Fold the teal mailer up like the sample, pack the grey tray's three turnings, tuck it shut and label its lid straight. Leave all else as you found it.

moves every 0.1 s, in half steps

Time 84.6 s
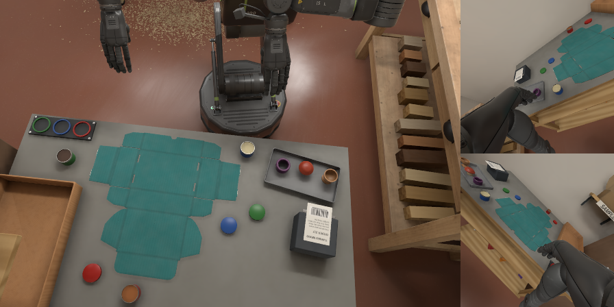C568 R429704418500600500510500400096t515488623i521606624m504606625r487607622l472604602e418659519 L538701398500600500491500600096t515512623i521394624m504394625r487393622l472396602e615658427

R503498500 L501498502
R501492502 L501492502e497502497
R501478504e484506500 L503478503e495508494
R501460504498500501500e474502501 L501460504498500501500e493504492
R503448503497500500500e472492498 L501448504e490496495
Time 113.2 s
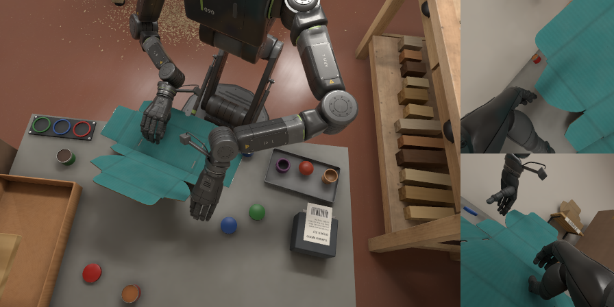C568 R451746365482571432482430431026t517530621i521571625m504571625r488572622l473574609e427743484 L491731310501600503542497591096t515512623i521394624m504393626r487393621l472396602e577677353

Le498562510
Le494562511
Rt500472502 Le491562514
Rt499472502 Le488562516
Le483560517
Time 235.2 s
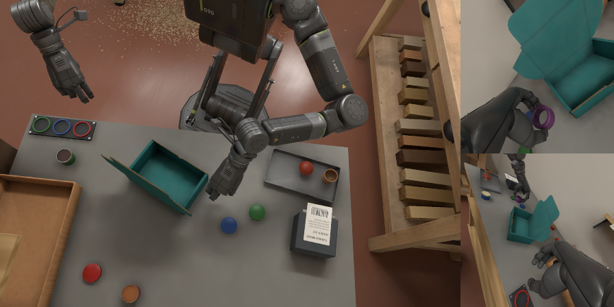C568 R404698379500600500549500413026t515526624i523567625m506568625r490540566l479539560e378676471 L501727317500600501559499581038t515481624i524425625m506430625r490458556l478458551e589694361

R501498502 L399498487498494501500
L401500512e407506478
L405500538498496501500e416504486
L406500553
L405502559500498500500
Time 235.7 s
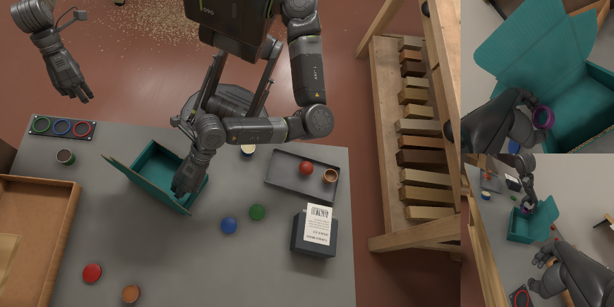C568 R404698379500600500549500413026t515526624i523567625m506568625r490540566l479539560e378675471 L476727321500600500556500583038t515480624i524425625m506430625r490458556l478458551e566697356

L405500559500498500500
L407500560500496500500
L410500558
L417502554498498501500
L438500541e437496510
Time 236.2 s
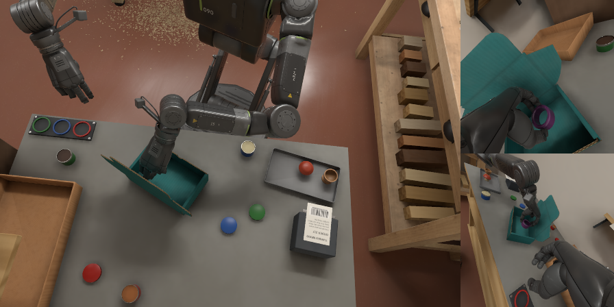C568 R404698379500600500549500413026t515526624i523567625m506568625r490540566l479539560e378675471 L452728335500600500554500584038t515480624i524425625m506430625r490458556l478458551e543699358

L464498523
L487498509
hold
L501498502
hold
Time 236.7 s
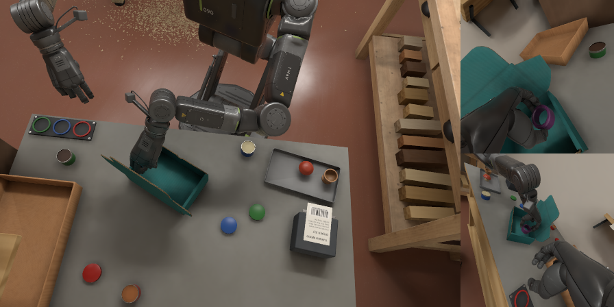C568 R404698379500600500549500413026t515526624i523567625m506568625r490540566l479539560e378676471 L447728338500600500554500584038t515480624i524425625m506430625r490458556l478458551e539698359

hold
hold
L504498502
R506496500 L507498502
R507496502 L507498502500498500500
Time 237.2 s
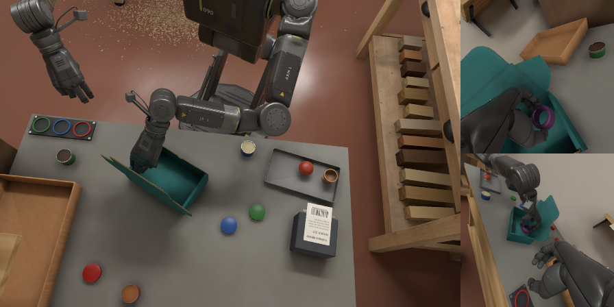C568 R404698379500600500549500413026t515526624i523567625m506568625r490540566l479539560e378676471 L447728338500600500554500584038t515480624i524425625m506430625r490458556l478458551e539698359

L506496500
hold
hold
L503514500
L503532500
L504556499500502500500
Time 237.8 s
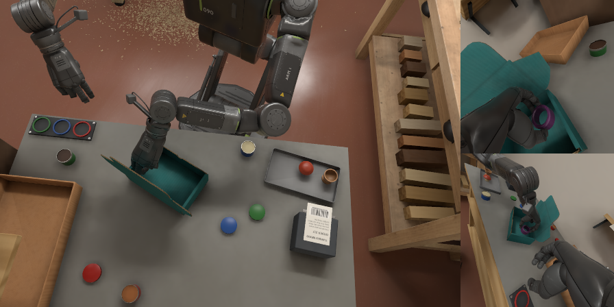C568 R405698379500600500549500413026t515526624i523567625m506568625r490540566l479539560e378676471 L448731338500600500553500584038t515480624i524425625m506430625r490458556l478458551e539700359

L504566499500502500500
L504566499
L504552499
L503532500
L503520500t501489498i498508499m500504499r500499500
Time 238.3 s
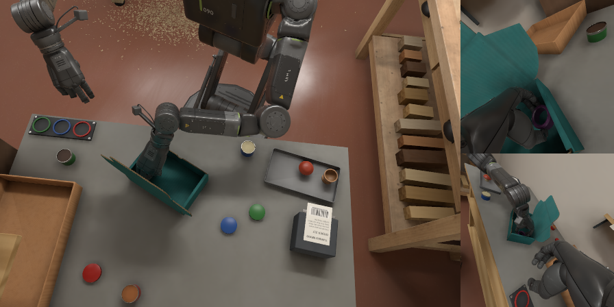C568 R405698379500600500549500413026t515526624i523567625m506568625r490540566l479539560e378676471 L448746337500600500554500584038t515480624i524425625m506430625r490458556l478458551e541706362

Lt500496500i499503500m500501500
Lt500501500i500499500m500499500r500501500
Lt500501500m500499500r500501500
Lt500501500i500498500m500498500
Lt500502500i500498500m500497500
